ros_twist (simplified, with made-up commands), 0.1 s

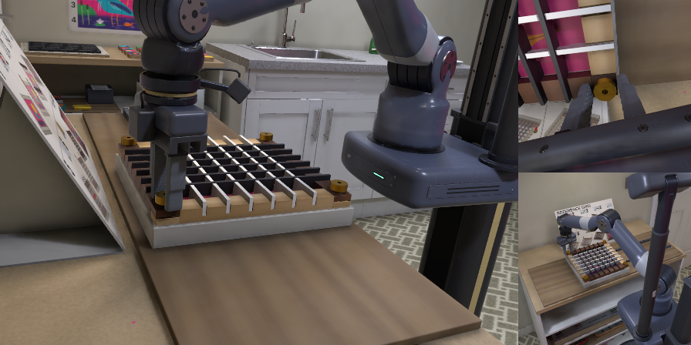R 628 276 80, 0 -1 -100, -24 97 -1, 33. Base. Camera 740 858 329, -35 -87 -34, -94 34 9

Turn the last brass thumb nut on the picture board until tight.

twist: {linear: {x: -0.002, y: -0.006, z: 0.008}, angular: {x: -0.02, y: 0.01, z: 0.04}}
gripper: {position: 0.000}
cmd_vel: {linear: {x: 0.000, y: 0.000}, angular: {z: 0.00}}
